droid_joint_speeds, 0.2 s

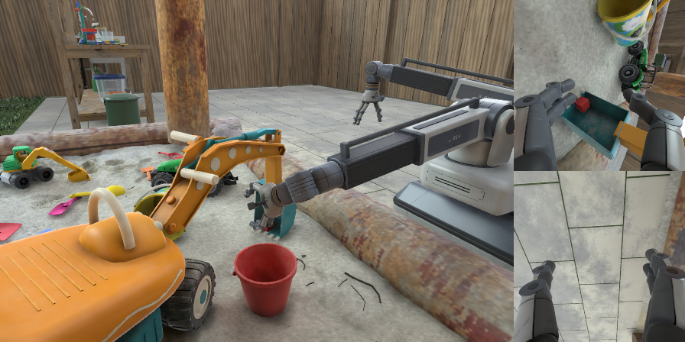R joints -17 100 237 0 -100 -73, 670 20 268, 0 0 -100, 0 100 0, 126, tips 0 -75 146, 12 74 147, -12 74 147. L joints 90 80 212 56 -75 85, 244 834 154, 80 17 -57, 57 6 82, 70, tips 0 44 146, 12 -43 146, -12 -43 147. Torso joints 14. Camera -559 1191 601, 85 -39 -35, -42 -91 0

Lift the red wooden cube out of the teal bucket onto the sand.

[0.00, 0.00, 0.000, 0.00, 0.00, 0.00, 0.00, 0.000, 0.000, 0.000, 0.000, 0.000, 0.000, 0.000, 0.000, 0.000, -0.23, 0.01, 0.058, -0.47, -0.18, -0.95, 0.45, 0.000, 0.000, 0.000, 0.000, 0.000, 0.000, 0.000, 0.000, 0.000, 0.000]
